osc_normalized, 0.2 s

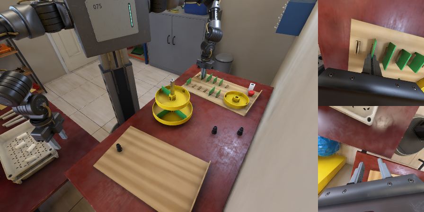R 384 -405 140, 0 0 -100, -81 59 0, 40. L 207 539 41, 0 0 -100, 95 31 0, 3. Base. Camera 938 -217 679, -65 34 -68, 50 87 -5

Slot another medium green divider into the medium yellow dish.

[0.000, 0.000, 0.000, 0.000, 0.000, 0.000, 0.27, 0.000, 0.000, 0.000, 0.000, 0.000, 0.000, 1.00, 0.000, 0.000, 0.000]
